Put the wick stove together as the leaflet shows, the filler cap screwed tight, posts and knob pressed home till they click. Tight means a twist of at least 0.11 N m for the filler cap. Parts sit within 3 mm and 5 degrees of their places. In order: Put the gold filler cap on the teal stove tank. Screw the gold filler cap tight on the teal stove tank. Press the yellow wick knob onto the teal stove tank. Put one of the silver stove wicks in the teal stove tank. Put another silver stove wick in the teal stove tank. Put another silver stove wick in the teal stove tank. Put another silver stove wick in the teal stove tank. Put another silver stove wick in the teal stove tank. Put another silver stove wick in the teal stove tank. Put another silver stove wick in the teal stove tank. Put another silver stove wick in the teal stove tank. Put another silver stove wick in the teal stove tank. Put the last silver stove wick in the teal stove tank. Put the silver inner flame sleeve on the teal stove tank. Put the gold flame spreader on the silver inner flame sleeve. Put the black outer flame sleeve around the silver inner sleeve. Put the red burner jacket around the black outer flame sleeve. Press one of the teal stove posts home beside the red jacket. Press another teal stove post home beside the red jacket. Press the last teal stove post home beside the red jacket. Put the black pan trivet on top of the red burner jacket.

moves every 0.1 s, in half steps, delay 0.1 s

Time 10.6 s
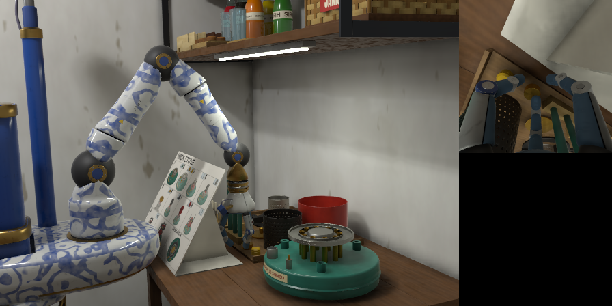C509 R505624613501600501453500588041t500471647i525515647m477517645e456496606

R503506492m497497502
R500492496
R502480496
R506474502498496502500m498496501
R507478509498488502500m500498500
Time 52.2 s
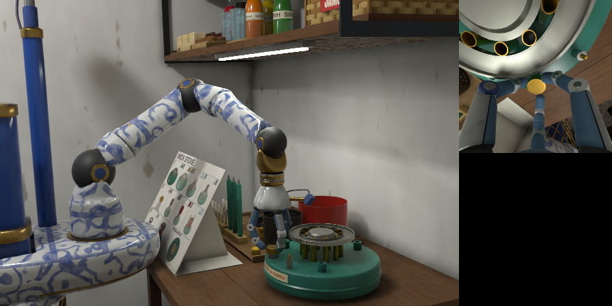C509 R524606560500600500427500431034t500476645i524505645m482521646e474517617

R492476551500484500500t500498501i501505501m497497501e469484534
R488496567500474500500t500497501i500506501m496495501
R484510567500468500500t500497501i500506501m495495501
R483520563500464502500i500504501
R485522557500464502500m498498500
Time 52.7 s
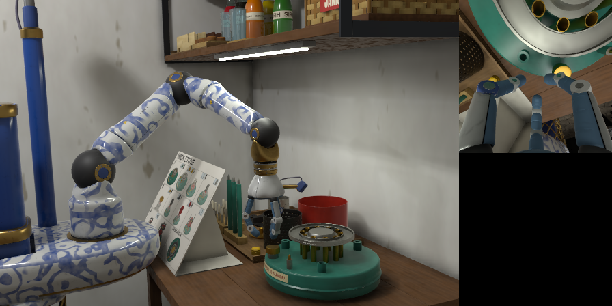C509 R521606575500600500446500416038t500473646i524512646m477515647e465513625

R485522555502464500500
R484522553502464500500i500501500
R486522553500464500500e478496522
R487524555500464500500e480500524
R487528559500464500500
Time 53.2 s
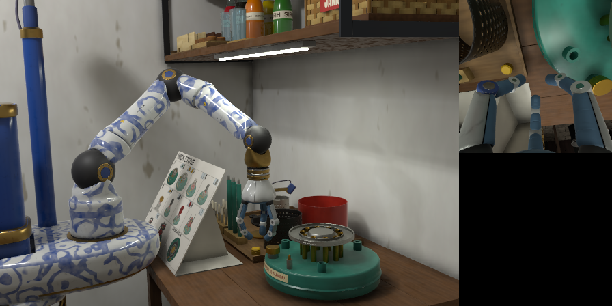C509 R517612590500600500476500403039t500473646i524514646m476514647e459511631

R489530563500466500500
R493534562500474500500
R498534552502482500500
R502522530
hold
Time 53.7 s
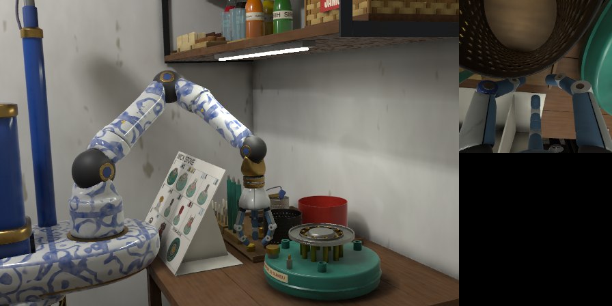C509 R515620603500600500497500400039t500473646i524514646m476514647e456512636

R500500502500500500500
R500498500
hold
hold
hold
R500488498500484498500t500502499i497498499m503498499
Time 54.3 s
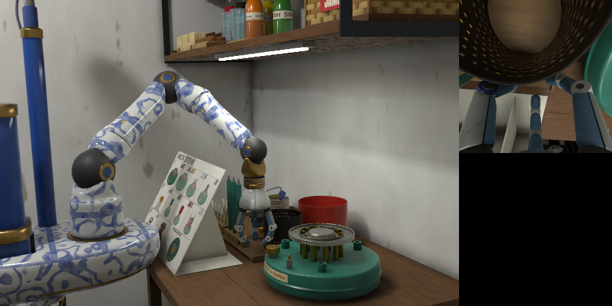C509 R515620603500600500497500400039t500473646i524514646m476514647e456512636

R498476498500466498500t500512495i484491493m516491493
R495472494500450498500t500503500i496498499m504497499
R493476493500440498500t500512496i485492493m515491493
R489480491498436498500t500495503i507504504m493504504e482470476
R485484491498436498500e482472476
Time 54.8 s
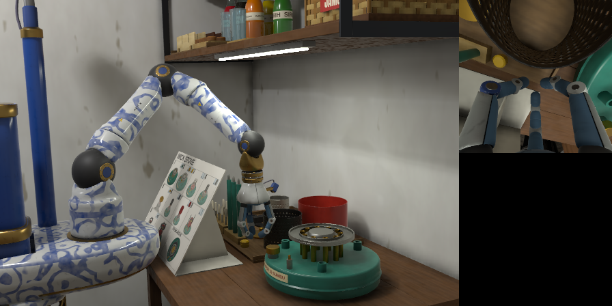C509 R514614602502600501536500407013t500483643i512507642m489506642e452505630

R483488493498436498500m490506504e484472473
R483492491498434498500e486472471
R483494493498434500500
R484494495498436500500
R492498497498436500500
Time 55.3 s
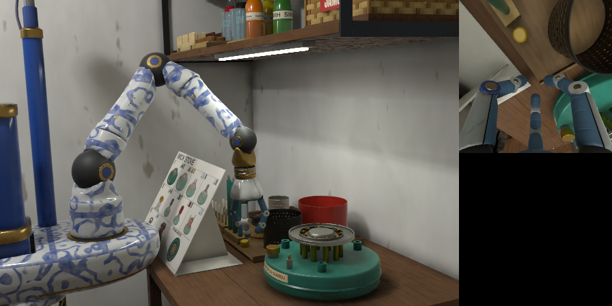C509 R510612600503600500582498443033t500475647i521512647m479512646e449498622

R498504504498434500500
R505508506498434502500
R513508507498436502500
R517510507498436502500
R517512509498434500500
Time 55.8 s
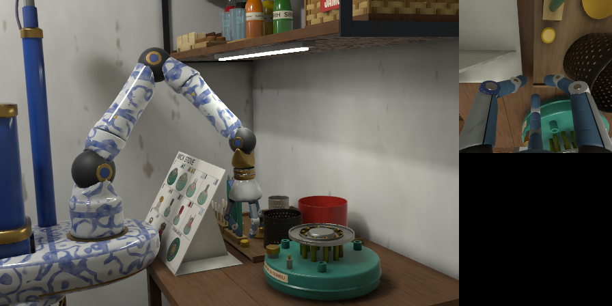C509 R511613601502600500600498499034t500475647i522512647m478513646e451497617

R517514507498434502500e521510494
R517516507498438502500e522514496
R514524505500448502500e524514496
R510526505500460502500e524514496
R506518502500478502500
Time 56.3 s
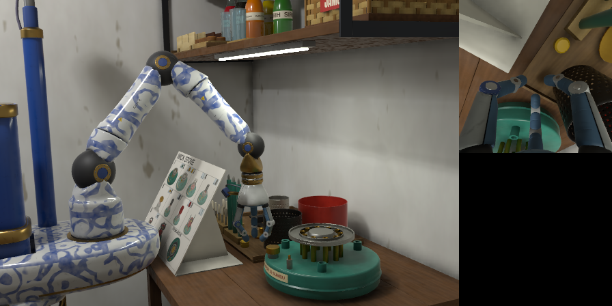C509 R515618603500600500586500551034t500475647i522512647m478513646e458500616

hold
hold
hold
hold
R498472506500504500500
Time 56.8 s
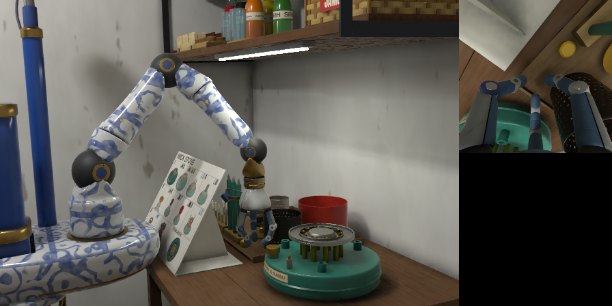C509 R515620603500600500583500556034t500475647i522512647m478513646e458501615

R493442513500508500500
R484420527500516500500
R479412538500524500500
R474406542500526500500
R475406538500526500500
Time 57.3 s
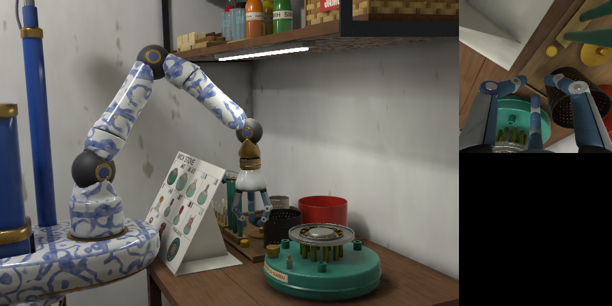C509 R512602610500600500589500545034t500475647i522512647m478513646e444492614

R477418530500520502500
R482436523500512502500
R491464513
hold
hold
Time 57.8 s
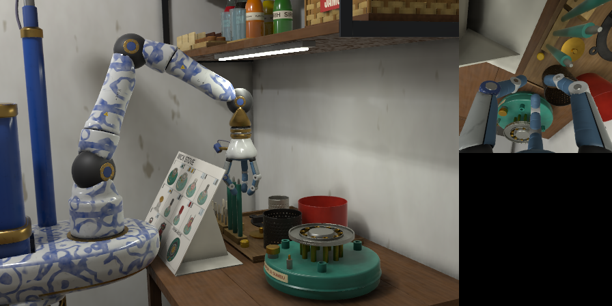C509 R507586616500600500594500533034t500475647i522512647m478513646e435487611

hold
R496524498e507508515
R494550498500502500500
R498568500
R500576500
